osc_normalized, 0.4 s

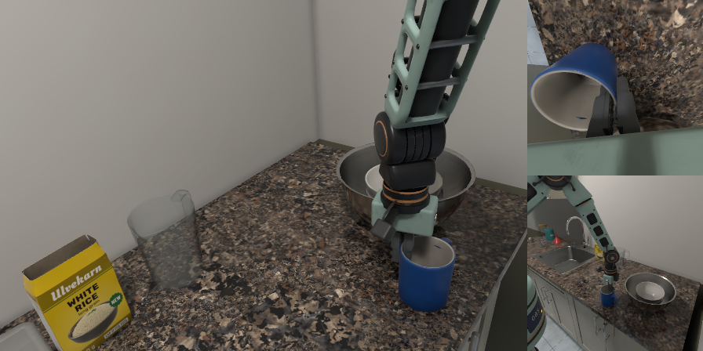R 521 107 55, -3 0 -100, 50 87 -2, 5. Camera 32 294 520, 88 3 -48, -3 -99 -12

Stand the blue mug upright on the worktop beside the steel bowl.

[-0.002, -0.003, 0.006, 0.000, 0.000, 0.000, 0.41]
